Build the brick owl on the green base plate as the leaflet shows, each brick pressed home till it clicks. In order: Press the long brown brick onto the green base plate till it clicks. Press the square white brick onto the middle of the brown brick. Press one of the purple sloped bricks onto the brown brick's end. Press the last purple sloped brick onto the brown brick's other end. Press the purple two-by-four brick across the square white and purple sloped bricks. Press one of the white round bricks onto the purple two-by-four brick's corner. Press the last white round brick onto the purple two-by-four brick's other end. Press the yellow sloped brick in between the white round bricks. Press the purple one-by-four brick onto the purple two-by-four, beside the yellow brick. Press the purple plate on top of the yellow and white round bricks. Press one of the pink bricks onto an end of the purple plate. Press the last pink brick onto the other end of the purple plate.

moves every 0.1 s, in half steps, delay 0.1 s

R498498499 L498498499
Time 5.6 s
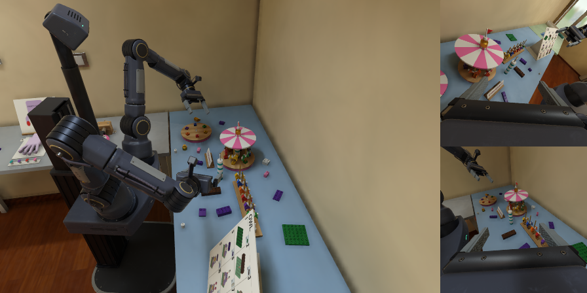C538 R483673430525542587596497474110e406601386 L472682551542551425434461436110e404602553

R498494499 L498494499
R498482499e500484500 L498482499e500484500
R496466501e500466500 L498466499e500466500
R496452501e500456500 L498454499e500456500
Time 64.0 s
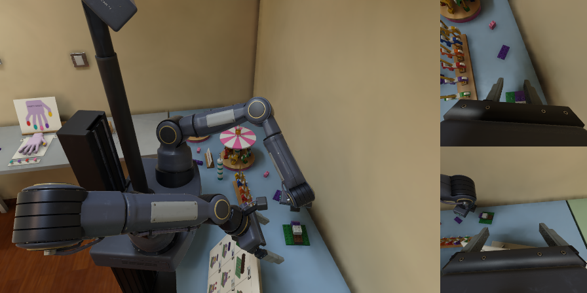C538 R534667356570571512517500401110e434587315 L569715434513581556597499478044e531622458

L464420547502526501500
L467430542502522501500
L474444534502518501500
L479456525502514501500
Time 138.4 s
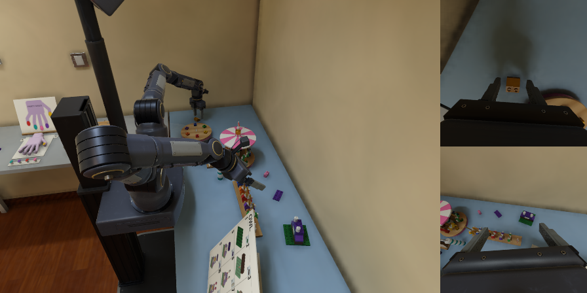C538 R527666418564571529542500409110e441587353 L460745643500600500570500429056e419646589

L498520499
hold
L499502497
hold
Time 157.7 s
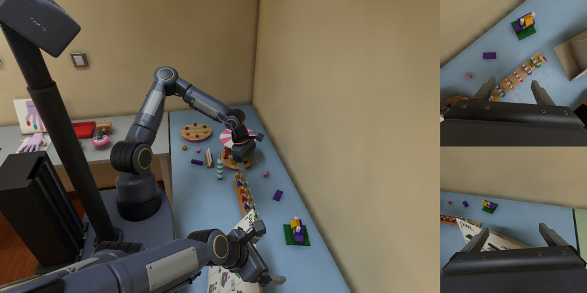C538 R529667342564571530542500409110e444586276 L529697459529594480443500417078e445615501

hold
L487498513501484498500
L478498526499468497500
L471498533498460496500
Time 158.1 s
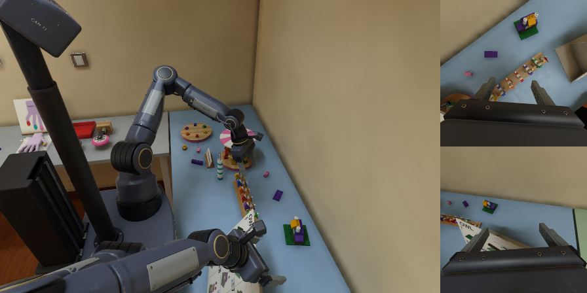C538 R529667342564571530542500409110e444586276 L528697461531594483450501414078e444614500

L471498533497460493500
L472498535497460493500
L474498533499462494500e470468483
L472498532499462494500
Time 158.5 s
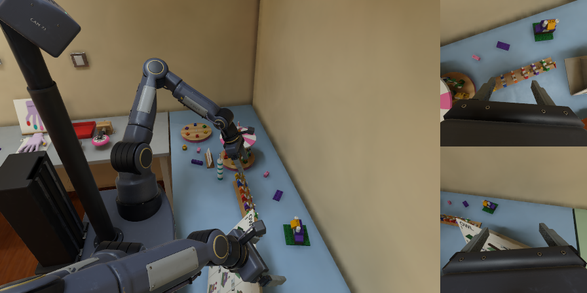C538 R529667342564571530542500409110e444586276 L522697468539592491477500403078e436606497

L472498532501462496500
L471498533501460496500
L472498532501462496500
L471498533502460494500
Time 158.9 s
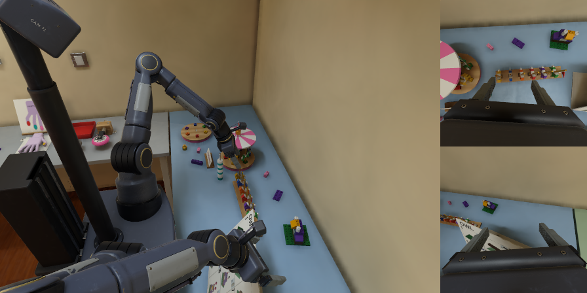C538 R529667342564571530542500409110e444587276 L517697475543590502505500400078e431598492

L471496533502460494500
L470496535502460494500
L468498534501462496500
L468498534501462496500e491488489
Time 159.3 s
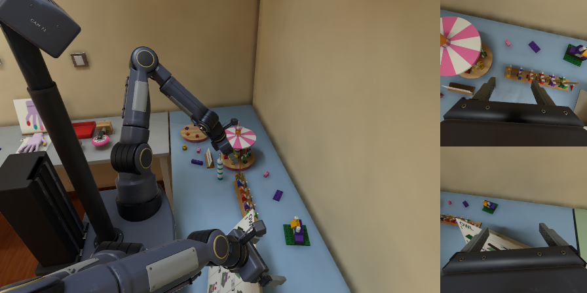C538 R529667342564571530542500409110e444587276 L511696482544589515532500405078e429591486

L469498532503460495500e492494495
L470498535503460495500
L468498534503460495500
L467498536503460495500
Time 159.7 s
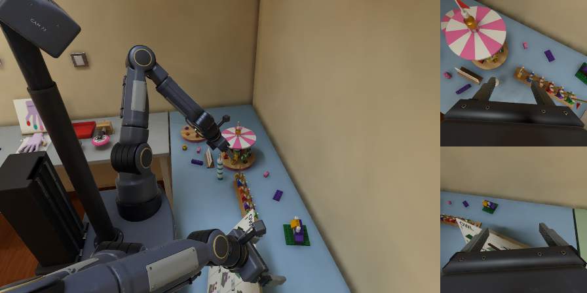C538 R529667342564571530542500409110e444587276 L505696490541587529558500418078e428589484

L468498534503460495500
L466498533504460498500
L466498533504462498500
L466498533505462496500
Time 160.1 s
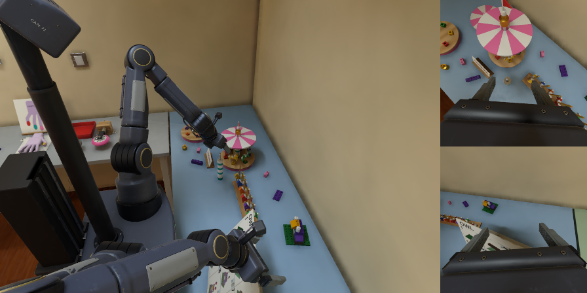C538 R529667342564571530542500409110e444587276 L498696497533585542578500438078e427588483

L465498535507460497500
L465498532506460499500
L462498535504464498500
L446502553503478499500
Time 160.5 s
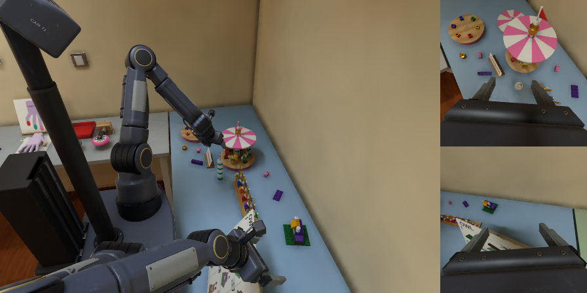C538 R529667342564571530542500409110e444587276 L491696504521583552593500462078e428589483

L428506573e460488488
L421520580
L424536575
L437560564
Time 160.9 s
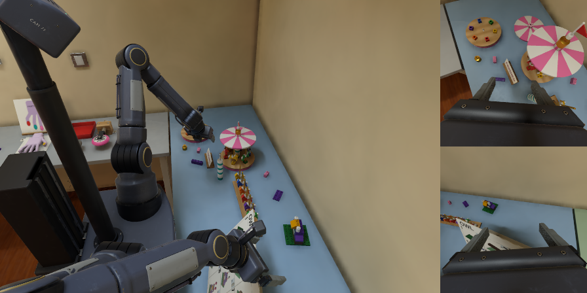C538 R529666342564571530542500409110e444587276 L477699519517582554595500469078e422587482

L446578553
L458596542
L472600527e476598577
L485594512
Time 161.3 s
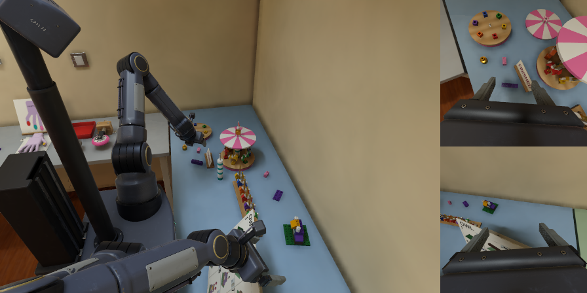C538 R529666342564571530542500409110e444587276 L467717529518582554595501468078e417598493

L492584504
L497568501
L498554499
L498528499
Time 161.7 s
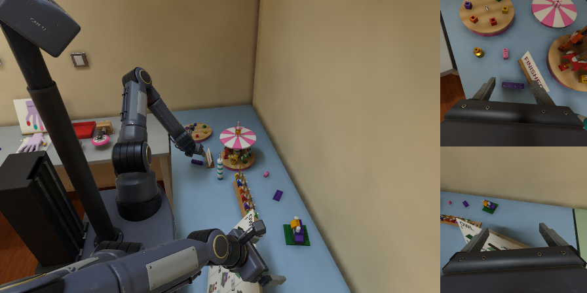C538 R529666342564571530542500409110e444586276 L466733531518582554595500469078e414617505

L498510499
hold
hold
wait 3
L500514500
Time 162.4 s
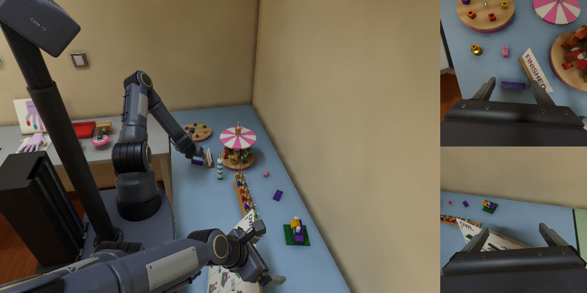C538 R529666342564571530542500409110e444586276 L466736531518582554595501468078e414621506

L502530501501500498500
L502538501
L499534502
L499526502
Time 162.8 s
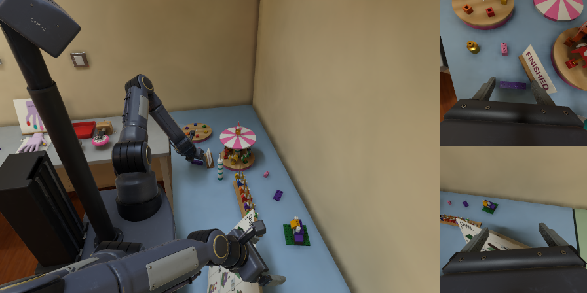C538 R529666342564571530542500409110e444586276 L466741531518582554595500468078e414627508

L498520499
L498510499
hold
hold
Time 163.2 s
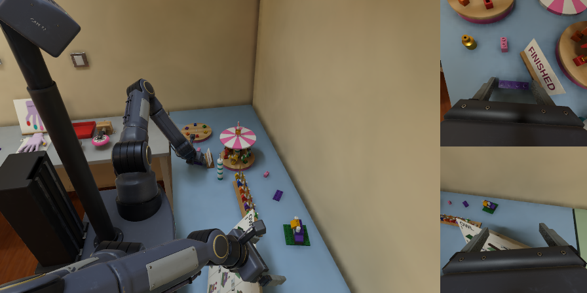C538 R529666342564571530542500409110e444586276 L466746531518582555595500469078e414632510

L501498498500500500460
L501498498500500500460
L498498499500500500460
L498498499
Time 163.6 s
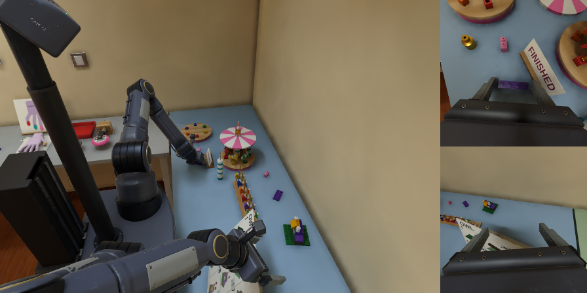C538 R529666342564571530542500409110e444586276 L466746531518582555595500469078e415632510

hold
L499498497500500500460
L498498499500500500490
L498498499500500500490
L500498500500500500490
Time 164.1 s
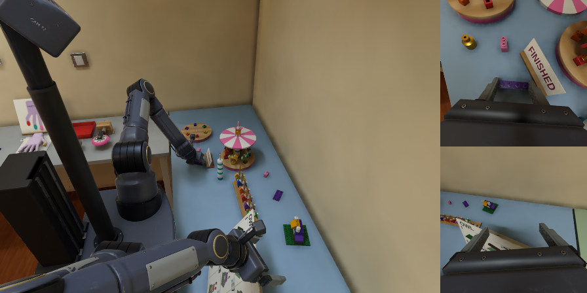C538 R529666342564571530542500409110e444586276 L466746531518582554595500469063e414632510

hold
hold
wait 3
L498468499
L499436497501502498500
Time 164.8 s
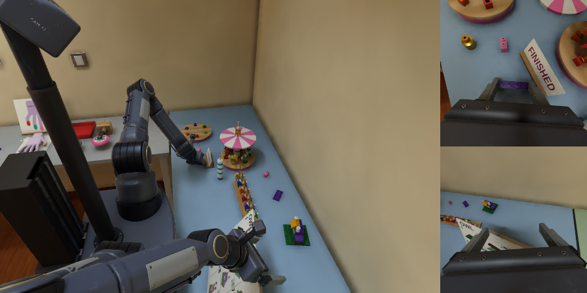C538 R529666342564571530542500409110e444586276 L466746531518582554595500469063e415632510

L502408494500510500500
L505396489500518500500
L510392481500520500500
L517392470500520500500
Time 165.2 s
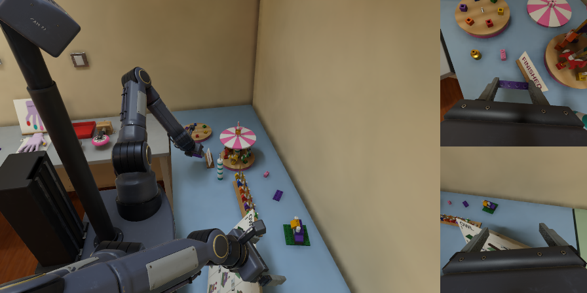C538 R529666342564571530542500409110e444586276 L467729530522582553593500462063e414614503

L524396456500522500500
L530408443500522500500
L536422430500522500500
L544436419500522500500
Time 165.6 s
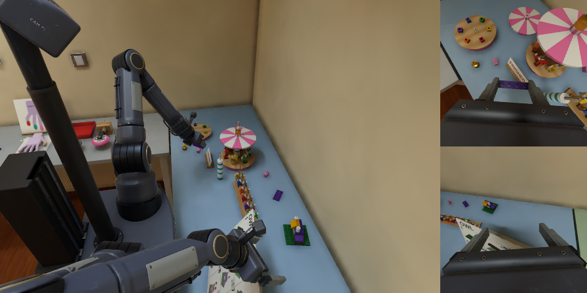C538 R529666342564571530542500409110e444586276 L471708522529582549586500449063e415592487

L548454409500520500500
L549468403498520499500
L552480400498522499500
L554490399500522500500
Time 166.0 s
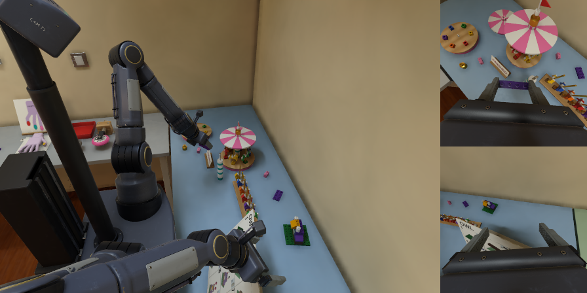C538 R529666342564571530542500409110e444586276 L481697503537582544577500436063e419582476

L557496399500522500500
L560500401500522500500e540528534
L563500405498520499500e551536539
L566500407498520499500
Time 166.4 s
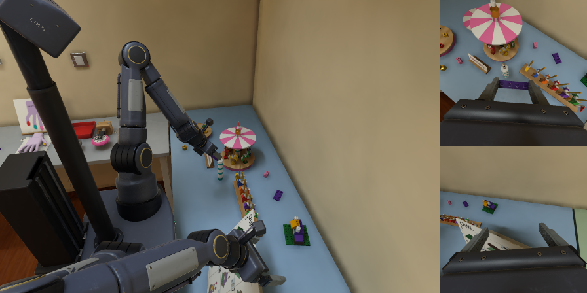C538 R529667342564571530542500409110e444587276 L493696482543582538566500425063e426585479

L572498409500522500500
L574500412500522500500
L579498416500522500500
L583500418498522499500e587544507
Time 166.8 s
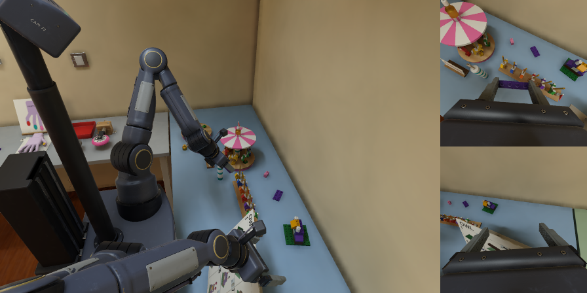C538 R529667342564571530542500409110e444587276 L508696464548582531554500416063e441593485

L587498423498522499500e582544499
L589498427499522497500e579542492
L589498434501520498500e573538483
L592498436500522500500
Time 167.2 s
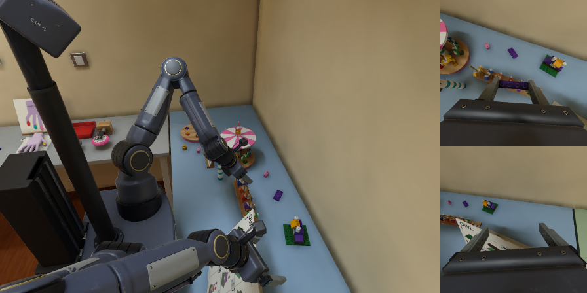C538 R529667342564571530542500409110e444586276 L526696447552582523540500408063e459601484

L597498439500522500500
L598500442498522499500
L599504443499522497500
L597508447499520497500
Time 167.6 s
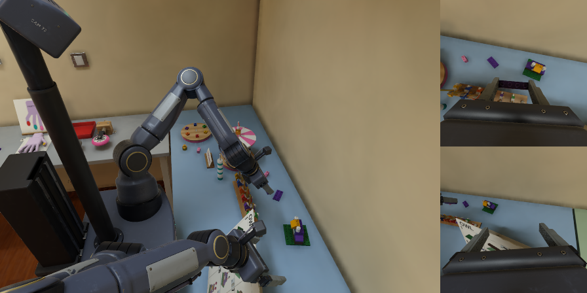C538 R529667342564571530542500409110e444587276 L547696434555582515526500403063e473609479

L598516445498520499500e562554467
L593526449498522499500e560562467
L588542453501522498500e556566465
L574556460501520498500e551570466
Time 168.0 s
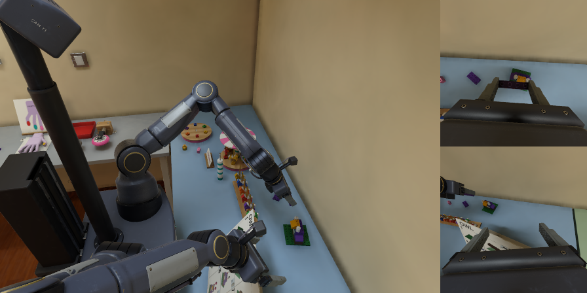C538 R529667342564571530542500409110e444587276 L567700423556582506511500401063e486620472

L550568471499518497500
L530574484499516497500
L512566496498510499500
L502552501500504500500
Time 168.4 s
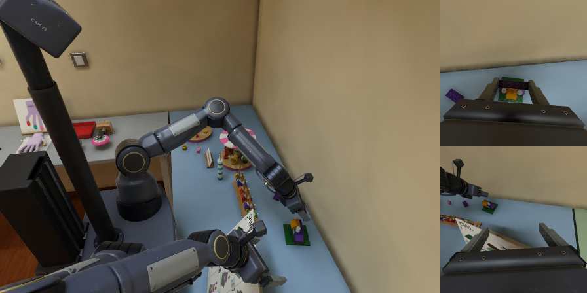C538 R529667342564571530542500409110e444586276 L579714416557582499497500400063e495633467

L496534502
L497518501
L497510501
hold
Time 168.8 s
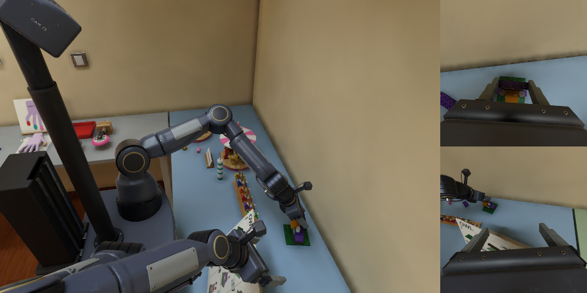C538 R529667342564571530542500409110e444586276 L580722416557582498496500400063e496638466

hold
hold
hold
hold
L499498502
hold
hold
hold
hold
hold
L497498501
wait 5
L497510501
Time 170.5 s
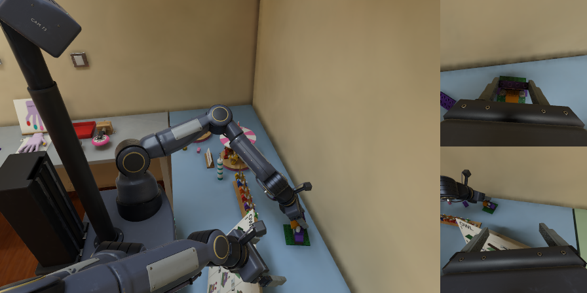C538 R529667342564571530542500409110e444586276 L580723416557582498496500400063e496638466

L498520499
L498522499
L497518501
L497512501
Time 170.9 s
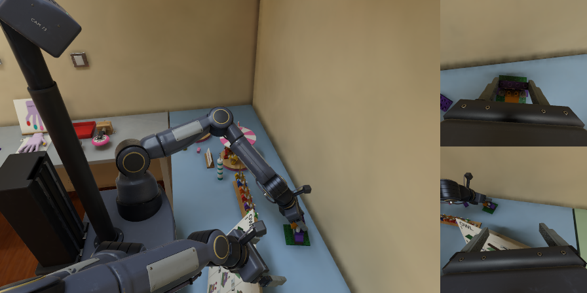C538 R529667342564571530542500409110e444586276 L580727416557582498496500400063e497640465

L496506502
L496502499
L497502501
L497502501
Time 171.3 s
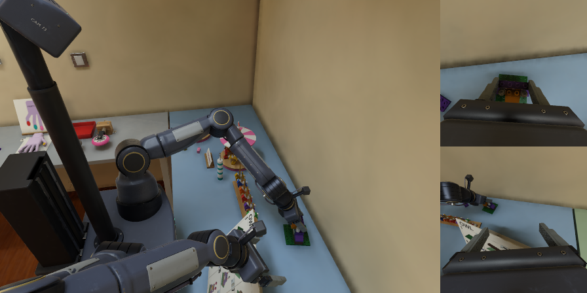C538 R529667342564571530542500409110e444586276 L579728416557582498496500400063e497642465

L497504501
L497506501
L499508502
L497512501
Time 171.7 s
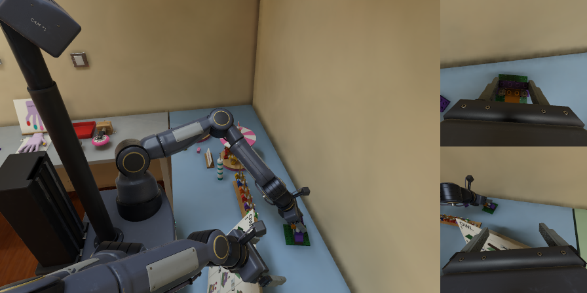C538 R529667342564571530542500409110e444586276 L579729416557582498496500400063e497642465

L496518502499500502500
hold
hold
hold
L497506501
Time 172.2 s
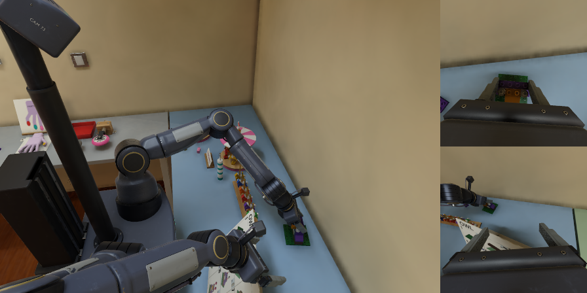C538 R529667342564571530542500409110e444586276 L579730416558582497495500400063e497643465

L497500501500500500513
hold
hold
hold
hold
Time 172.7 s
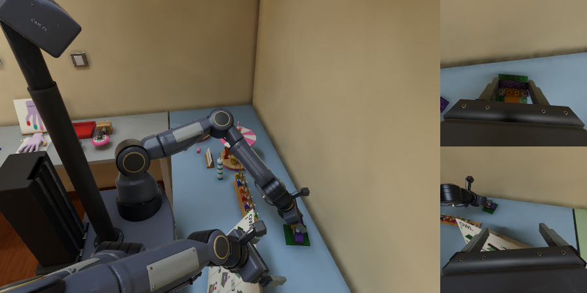C538 R529667342564571530542500409110e444586276 L579730416558582497495500400065e497643465

L500498500
hold
hold
hold
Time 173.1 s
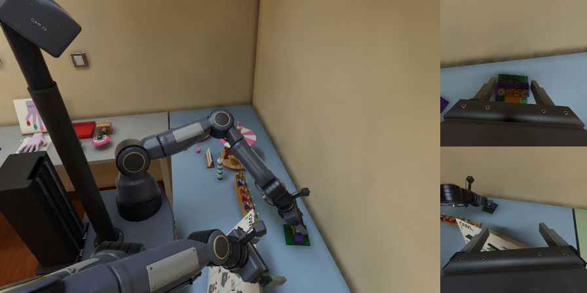C538 R529667342564571530542500409110e444586276 L580730416558582497495500400076e497643465

L497468501
L491442506500502500500
L465440525500508500500
L434460545500514500512
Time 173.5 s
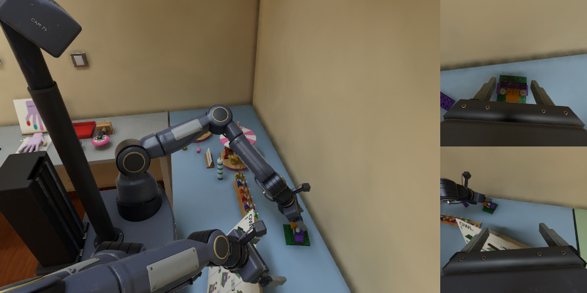C538 R529667342564571530542500409110e444586276 L578723417558582497494500400076e496639466

L416480562500518500500e436462580
L412492569500518500500e427468581
L422498575500518500500e428472570
L437500585500518500500e427466560
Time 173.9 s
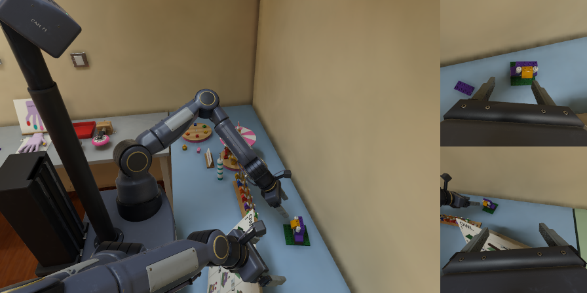C538 R529667342564571530542500409110e444587275 L562719429557582490482500402086e484630481

L465502594499518502500e441472543
L492500603499518502500e452482533
L520500597500516500500e464514534
L534502582501516498500
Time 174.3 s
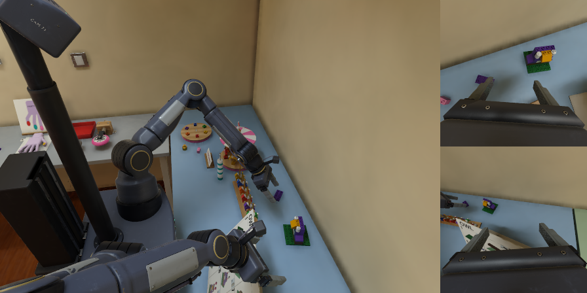C538 R529667342564571530542500409110e444587276 L557719450555582482470500405088e471624491

L540512577500516500500
L540526577500516500500
L534546565500518500500
L521562540500516500500
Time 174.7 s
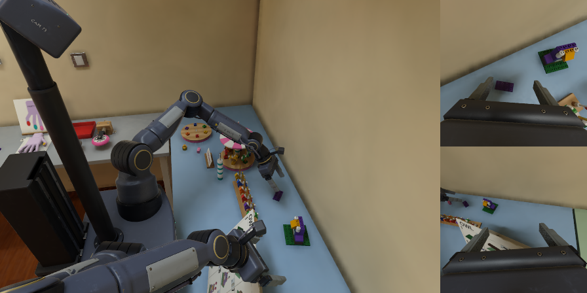C538 R529666342564571530542500409110e444587275 L565723466552582476460499408088e466640499

L510566518501512498500
L503556507
L499538502
L498516499
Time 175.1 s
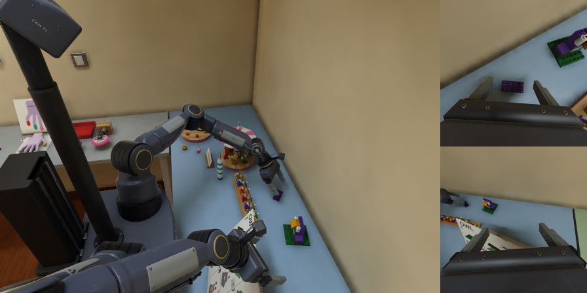C538 R529667342564571530542500409110e443587275 L567736470551582472453499412088e467656500

hold
hold
L498498499
hold
hold
L499498497
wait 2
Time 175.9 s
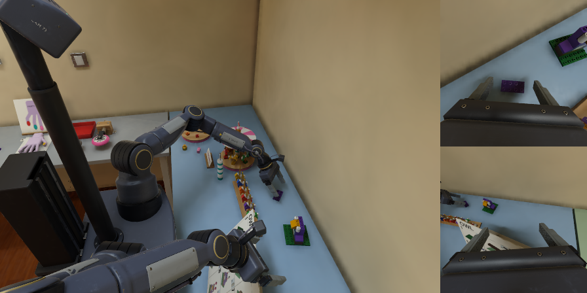C538 R529667342564571530542500409110e443587275 L567737470551582473453500411088e467657499

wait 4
L498516499
L500532500502500501500
L500540500
L501534498
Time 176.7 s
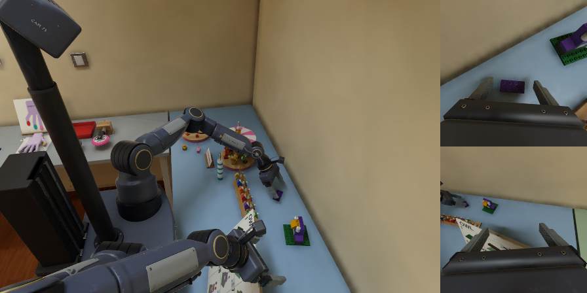C538 R529667342564571530542500409110e443587275 L567741470551582473453500412088e468660499

L498528499
L498518499
L500508500
L498502499
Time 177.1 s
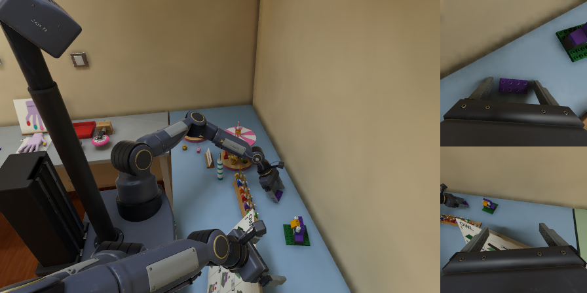C538 R529667342564571530542500409110e443587275 L568747470551582473453500412088e469664497

L498498499
L498498499500500500460
L498498499500500500460
L498498499500500500460
hold
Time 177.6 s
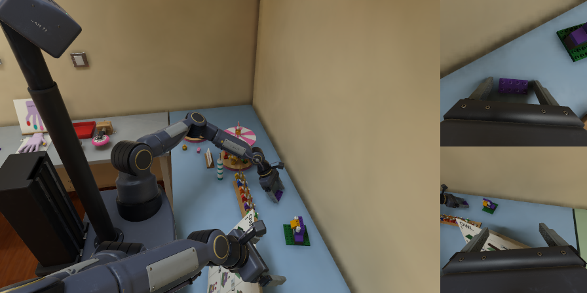C538 R529667342564571530542500409110e443587275 L568747470551582473453500412088e469665497

hold
L498498499500500500460
L498498499500500500460
L498498499500500500490
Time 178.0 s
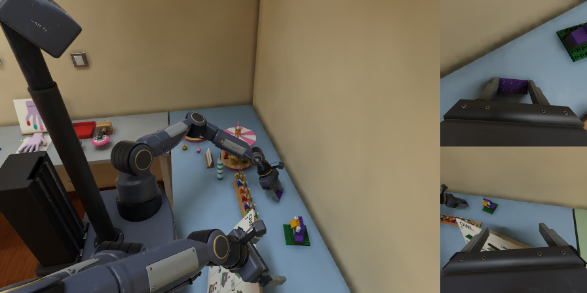C538 R529667342564571530542500409110e443587275 L568747470550582473453500411063e469664497

L498498499500500500490
L500498500500500500490
hold
L498498499
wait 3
L498468499
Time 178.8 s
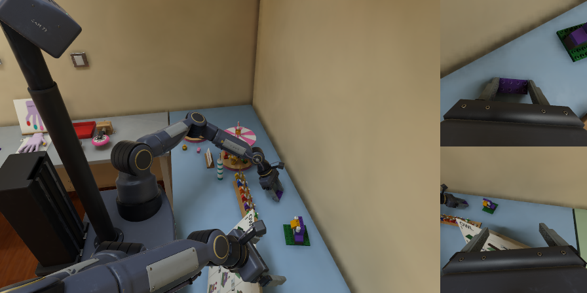C538 R529667342564571530542500409110e443587275 L568747470550582473453500411063e469664497

L499436497500498500500
L502410489500490500500
L504406472500484500500
L510410444500480500500
